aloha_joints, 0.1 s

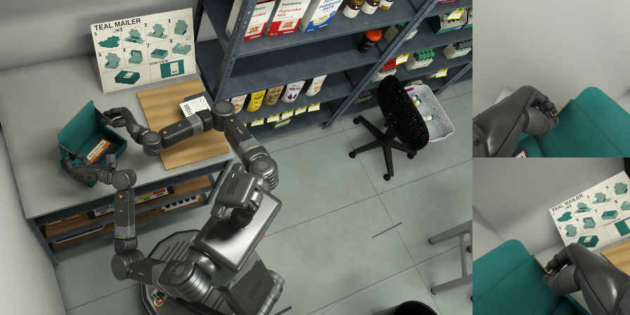R joints 68 34 -78 103 -3 -78 153, 629 -114 1022, 80 44 -42, 52 -84 11, 1, tips 17 39 124, 22 57 127, 4 53 126, -12 50 121, -27 49 110. L joints 38 7 -41 99 -33 -79 131, 622 77 1022, 88 -35 -32, -37 -93 -1, 1, tips 17 -40 124, 21 -57 126, 4 -56 126, -13 -56 120, -28 -51 109. Torso joints 303. Base. Camera 29 537 2620, 6 -46 -88, -82 -53 22
[0.670, 0.119, -0.708, 1.735, -0.568, -1.371, 2.294, 0.01, 0.017, -0.040, 0.124, 0.021, -0.057, 0.126, 0.004, -0.056, 0.126, -0.013, -0.056, 0.120, -0.028, -0.051, 0.109, 1.187, 0.585, -1.366, 1.805, -0.056, -1.360, 2.676, 0.01, 0.017, 0.039, 0.124, 0.022, 0.057, 0.127, 0.004, 0.053, 0.126, -0.012, 0.050, 0.121, -0.027, 0.049, 0.110, 0.303, 0.000, 0.000, 0.000]

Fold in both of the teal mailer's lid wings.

[0.624, 0.143, -0.758, 1.770, -0.599, -1.352, 2.364, 0.00, 0.016, -0.058, 0.117, 0.020, -0.043, 0.121, 0.004, -0.047, 0.122, -0.013, -0.056, 0.120, -0.028, -0.051, 0.109, 1.134, 0.599, -1.375, 1.852, -0.120, -1.329, 2.677, 0.00, 0.017, 0.057, 0.117, 0.020, 0.039, 0.120, 0.004, 0.048, 0.123, -0.012, 0.050, 0.121, -0.027, 0.049, 0.110, 0.302, 0.000, 0.000, 0.000]
